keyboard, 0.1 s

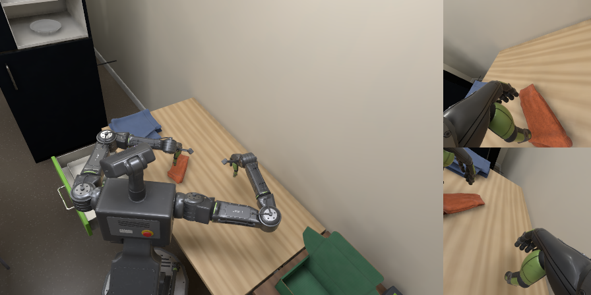R 234 1227 1021, 0 100 -1, -15 1 99, 57, tips 15 10 125, 21 83 125, 4 83 125, -12 84 121, -27 86 109. L -72 1282 1117, 1 100 0, -15 0 -99, 75, tips 15 -1 124, 21 -91 125, 4 -91 125, -12 -92 122, -27 -91 109. Base. Camera 2217, 10 72 69, 99 -14 0

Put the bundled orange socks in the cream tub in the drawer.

R> x1 L> d1 f5 x10 thumb 0 -9 1 index 0 5 1 middle 0 3 0
